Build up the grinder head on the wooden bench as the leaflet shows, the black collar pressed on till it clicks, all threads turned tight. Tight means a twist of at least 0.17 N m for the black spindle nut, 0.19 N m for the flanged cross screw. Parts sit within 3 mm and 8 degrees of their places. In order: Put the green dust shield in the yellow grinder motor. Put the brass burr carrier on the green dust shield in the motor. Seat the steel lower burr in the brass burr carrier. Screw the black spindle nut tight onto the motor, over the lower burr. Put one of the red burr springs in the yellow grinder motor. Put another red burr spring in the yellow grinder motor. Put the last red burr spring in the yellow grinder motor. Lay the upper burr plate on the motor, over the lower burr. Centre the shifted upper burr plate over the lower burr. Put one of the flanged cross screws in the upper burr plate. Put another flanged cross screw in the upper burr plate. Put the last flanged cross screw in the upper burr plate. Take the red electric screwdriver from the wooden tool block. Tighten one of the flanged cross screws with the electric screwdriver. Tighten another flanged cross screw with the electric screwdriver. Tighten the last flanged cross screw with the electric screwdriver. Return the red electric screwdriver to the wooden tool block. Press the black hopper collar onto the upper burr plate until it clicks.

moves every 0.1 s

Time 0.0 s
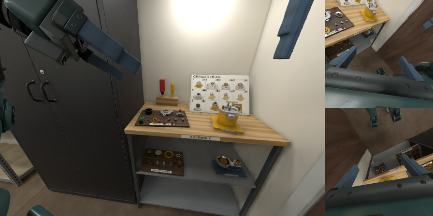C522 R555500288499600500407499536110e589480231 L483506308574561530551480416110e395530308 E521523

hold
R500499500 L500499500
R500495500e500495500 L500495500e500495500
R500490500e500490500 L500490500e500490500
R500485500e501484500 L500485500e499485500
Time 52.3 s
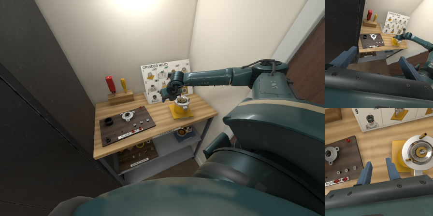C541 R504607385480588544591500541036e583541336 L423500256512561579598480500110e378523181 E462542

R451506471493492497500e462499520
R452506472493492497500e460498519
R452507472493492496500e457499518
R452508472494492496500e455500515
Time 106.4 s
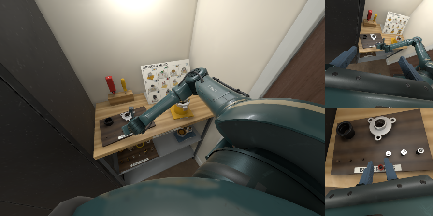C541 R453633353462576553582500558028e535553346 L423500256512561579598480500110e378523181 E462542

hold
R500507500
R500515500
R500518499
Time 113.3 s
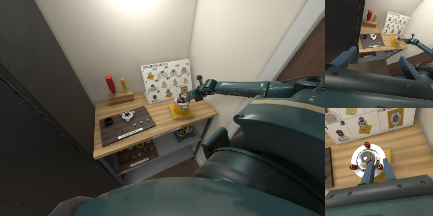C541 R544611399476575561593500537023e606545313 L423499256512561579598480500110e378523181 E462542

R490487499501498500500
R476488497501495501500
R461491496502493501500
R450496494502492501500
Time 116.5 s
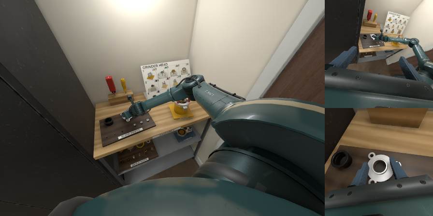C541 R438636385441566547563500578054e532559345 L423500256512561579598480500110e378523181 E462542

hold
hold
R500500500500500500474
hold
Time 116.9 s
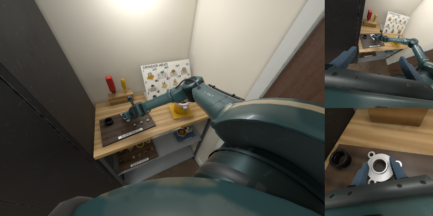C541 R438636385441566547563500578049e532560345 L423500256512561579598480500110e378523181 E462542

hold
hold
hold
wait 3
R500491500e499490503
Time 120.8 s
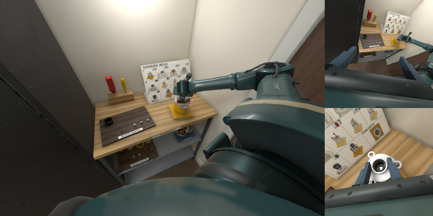C541 R534606402517566573597499478041e588542332 L423499256512561579598480500110e378523181 E462542

R500506500
R501506500
R501505500
R500505500
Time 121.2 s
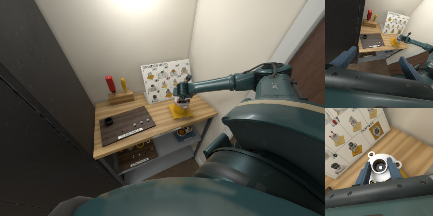C541 R535608403517566573597499478041e588543332 L423499256512560579598480500110e378523181 E462542

R500499500
hold
hold
hold
hold
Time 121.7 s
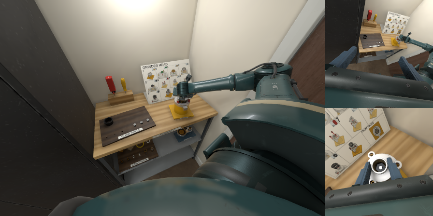C541 R535608403517566573597499478041e588543332 L423499256512561579598480500110e378523181 E462542

hold
R500500499
R500501499
R500503500
R500504500
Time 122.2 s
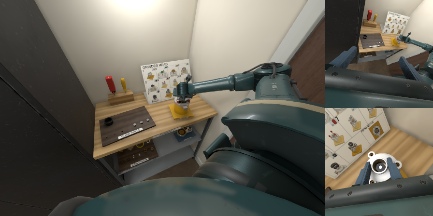C541 R535609403517566573597499478041e587543332 L423499256512561579598480500110e378523181 E462542

R500504500
R499503500
R500504500
hold
R500500500500500500500
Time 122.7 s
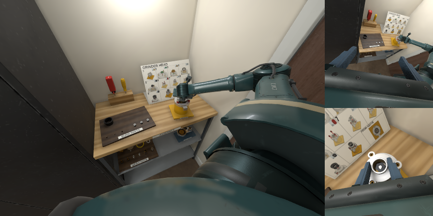C541 R535609403517565574597500478041e587543333 L423499256512560579598480500110e378523181 E462542

hold
hold
hold
hold
hold
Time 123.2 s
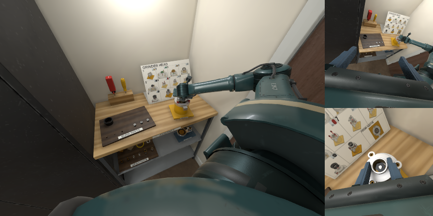C541 R535609403517565574597500478041e587543332 L423499256512561579598480500110e378523181 E462542

R499501500499500500510
R499501500499500500508
hold
hold
R500499500
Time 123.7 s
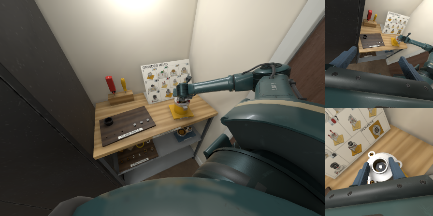C541 R535610403517566573597499478049e587543333 L423499256512561579598480500110e378523181 E462542

R499492499499500500500
R496485498497499501477
R481486491492497502500
R462491483487494503500
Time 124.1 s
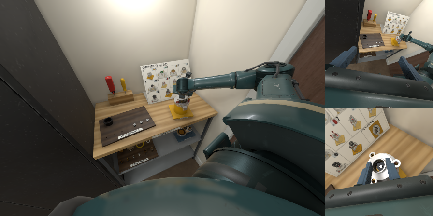C541 R531605400516571568598498479029e587542332 L423499257512560579598480500110e377523181 E462542

R441499475484492504500
R442506477484494503500
R446508475485494503500e465495519 Le500500500
R448509474485495503500e462496518
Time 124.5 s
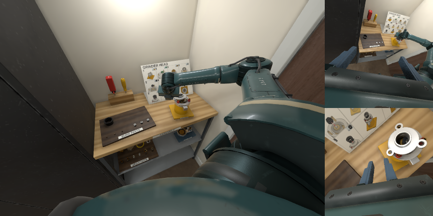C541 R508607390506585552599500489026e576541339 L423499257512561579598480500110e378523181 E462542

R447510474486495502500e460497516
R447513474486495501500
R448514475486494501500
R449515475486495501500
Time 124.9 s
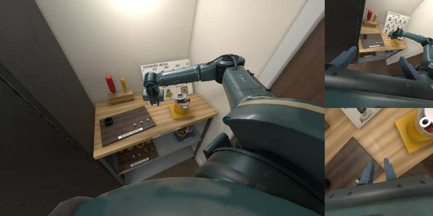C541 R486612380502594534600500496026e559541346 L423499256512561579598480500110e378523181 E462542

R450517475487495501500
R450519475487495500500
R452523476486495500500
R454526477486495500500e454514497
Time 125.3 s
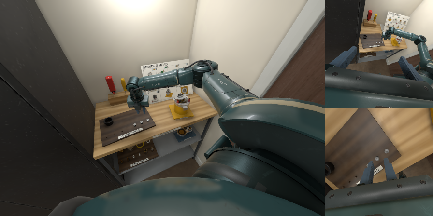C541 R466621369500599515600499503026e539546347 L423499256512561579598480500110e378523181 E462542

R463528481488495500500
R472528485490495500500
R484524491492497500500
R493518495495498500500
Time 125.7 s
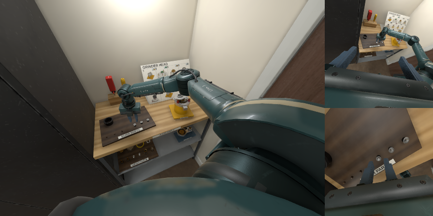C541 R456631364500600501600500508026e525552345 L423499256512561579598480500110e378522181 E462542

R498510499
hold
R500500501500500501500
hold
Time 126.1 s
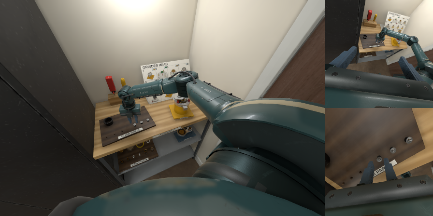C541 R455633364500600500600500509026e524554344 L423499256512560579598480500110e378522181 E462542

R501501500
R500506500
R500513500
R500516500
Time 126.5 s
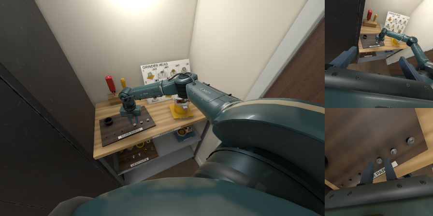C541 R455636364500600500600500509026e524556344 L423499256512561579598480500110e378522181 E462542

R500514500
R500508500
hold
R500500500
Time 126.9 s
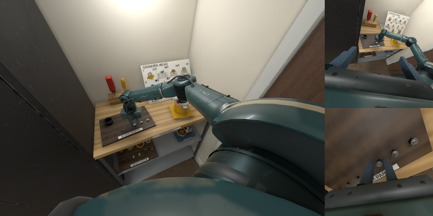C541 R455639364500600500600500509026e523558344 L423499256512561579598480500110e378522181 E462542

R500500500500500500484
hold
hold
hold
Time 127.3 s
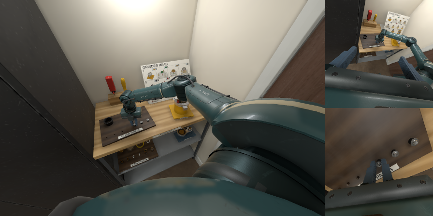C541 R455639364500600500600500509015e523558344 L423499256512561579598480500110e378522181 E462542

hold
hold
R500489500
R502478501
R510466507
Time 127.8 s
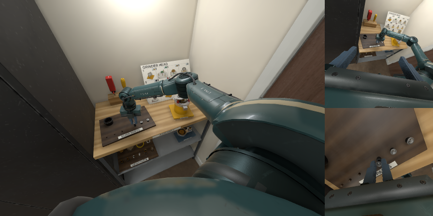C541 R456634364499600500600501509015e524555344 L423499256512560579598480500110e378522181 E462542

R520462513500499500500
R529463519500498500500
R536469523
R540474525499499499500
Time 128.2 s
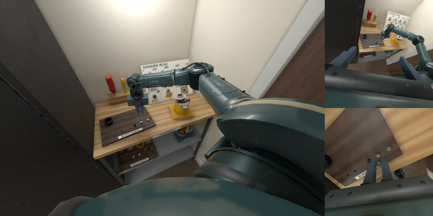C541 R469619372499600501599501511015e536548347 L423499256512560579598480500110e378523181 E462542

R542478527499498499500
R543481527
R543483528500498500500
R544485528
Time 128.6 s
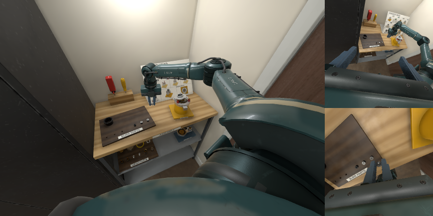C541 R486611384500600500599500514015e549544347 L423499256512560579598480500110e378523181 E462542

R545487528500498500500e526490497
R545488528e523492496
R544489529500499500500
R545491529500499500500
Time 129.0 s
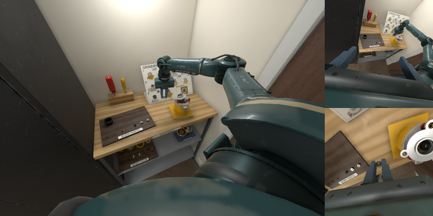C541 R505607395500600500599500516015e559542346 L423499256512560579598480500110e378523181 E462542

R546493529501498500500
R545495528501498499500
R543496527500498499500
R538499524
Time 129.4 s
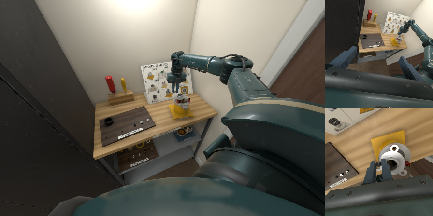C541 R524604407500600500598500519015e564542344 L423499256512560579598480500110e378523181 E462542

R532502520500498500500
R522504514
R514505509
R506504504
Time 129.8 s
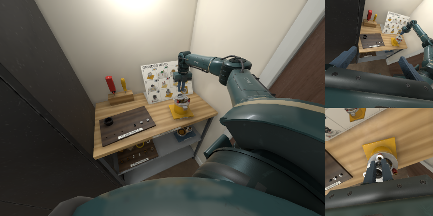C541 R532606412500600500598500520015e564543344 L423499256512560579598480500110e378523181 E462542

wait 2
R500500500
hold
R500502501
R500505501
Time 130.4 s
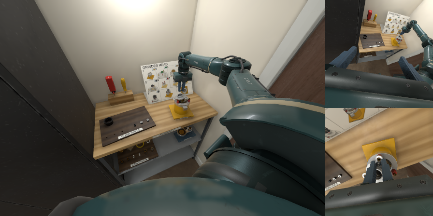C541 R532606412500600500598500520015e563543344 L423499256512561579598480500110e378523181 E462542

R500506500
R499505500
R499505500
R500505500
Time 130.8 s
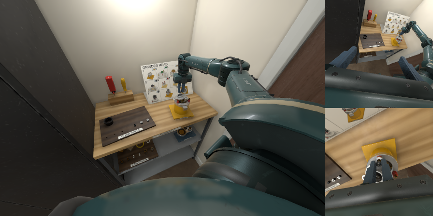C541 R532609412500600500598500520015e563544345 L423499256512561579598480500110e378523181 E462542

R500505500
R500505500
R500506500
R500506500
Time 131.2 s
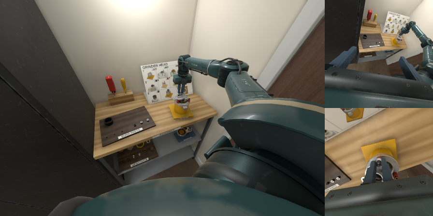C541 R532611413500600500598500520015e563545345 L423499256512560579598480500110e378523181 E462542

R500500500
hold
hold
hold
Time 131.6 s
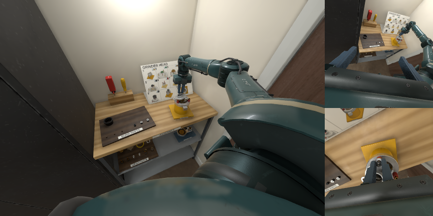C541 R532610412500600500598500520015e563545344 L423499257512561579598480500110e378523181 E462542

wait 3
R500502500
R500503500
R500505500
R500507500
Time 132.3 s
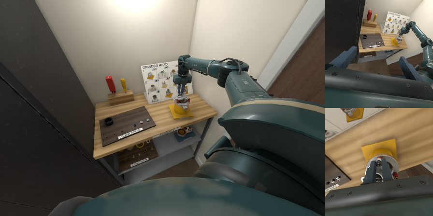C541 R532611413500600501598500520015e563545345 L423499256512560579598480500110e378523182 E462542

R500501501
R500501500
hold
R500501500
hold
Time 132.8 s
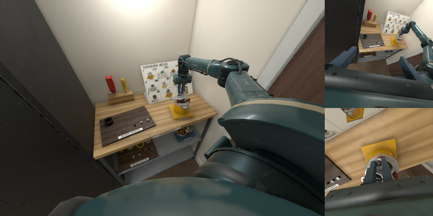C541 R532610413500600500598500520015e563545345 L423499256512560579598480500110e378523181 E462542

hold
R500495500
R500490500
R500491500
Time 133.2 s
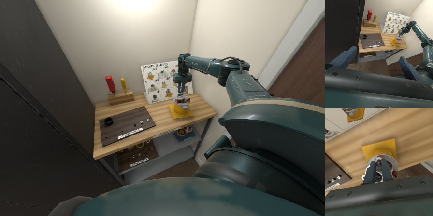C541 R532608412500600500598500520015e563544344 L423499256512561579598480500110e378523181 E462542

hold
hold
hold
R500488500
R497477498
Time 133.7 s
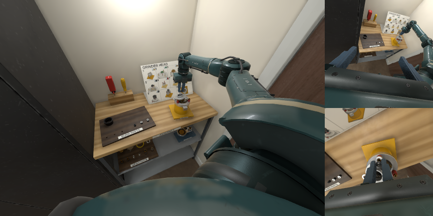C541 R532606412500600500598500520015e563543344 L423499256512561579598480500110e378523181 E462542

R483474489
R468480479500502500500
R457488473
R452496470500502500500
